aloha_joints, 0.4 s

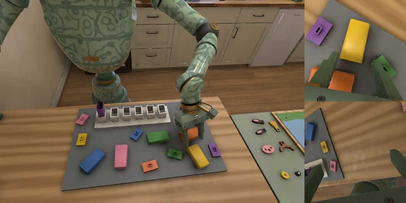R joints 26 38 0 122 118 -138 90, 428 -277 246, 30 37 -88, 0 -92 -39, 110. L joints 40 59 -51 93 65 -80 80, 511 429 81, 39 18 -90, 42 -91 0, 55. Torso joints 425. Base. Camera 850 251 626, -69 4 -72, 1 100 4
[0.703, 1.025, -0.896, 1.629, 1.142, -1.390, 1.402, 0.50, 0.446, 0.660, 0.001, 2.125, 2.059, -2.414, 1.568, 1.00, 0.425, 0.000, 0.000, 0.000]

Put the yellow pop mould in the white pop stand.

[0.678, 1.035, -0.895, 1.620, 1.085, -1.314, 1.355, 0.50, 0.446, 0.660, 0.000, 2.125, 2.058, -2.414, 1.569, 1.00, 0.425, 0.000, 0.000, 0.000]
